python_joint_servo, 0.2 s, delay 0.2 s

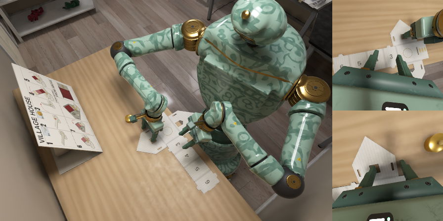R joints 86 49 -91 125 -151 104 61, 447 -197 14, 24 -6 -97, -27 -96 -1, 67. L joints 88 20 -85 130 81 -103 101, 409 -33 103, 45 -36 -82, -63 -78 0, 50. Torso joints 273. Base. Camera 735 143 931, -40 -33 -85, -63 78 0
right.servo_j([1.501, 0.852, -1.591, 2.180, -2.644, 1.816, 1.065])
right.gripper.move(0.067)
left.servo_j([1.539, 0.351, -1.490, 2.267, 1.413, -1.792, 1.759])
left.gripper.move(0.050)
torso.move(0.273)
base.move(0.000, 0.000, 0.000)

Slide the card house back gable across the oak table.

right.servo_j([1.494, 0.851, -1.592, 2.179, -2.648, 1.811, 1.072])
right.gripper.move(0.040)
left.servo_j([1.539, 0.352, -1.489, 2.267, 1.414, -1.792, 1.758])
